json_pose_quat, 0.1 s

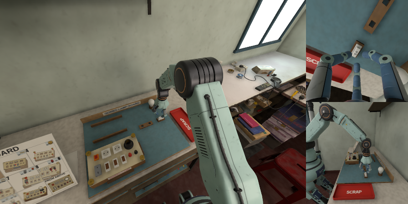R 540 -71 80, 0 0 -100, 100 7 0, 31, tips 0 -23 146, 20 12 146, -20 11 146. Base. Camera 50 180 732, 67 -26 -70, -36 -93 0
{"arm": {"position": [0.540, -0.071, 0.080], "rotation": [0.003, -0.682, -0.732, -0.001], "gripper": 0.031, "thumb": [0.000, -0.023, 0.146], "index": [0.020, 0.012, 0.146], "middle": [-0.020, 0.011, 0.146]}, "base": [0.000, 0.000, 0.000]}

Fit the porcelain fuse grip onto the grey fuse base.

{"arm": {"position": [0.541, -0.071, 0.076], "rotation": [0.002, -0.681, -0.733, -0.001]}}
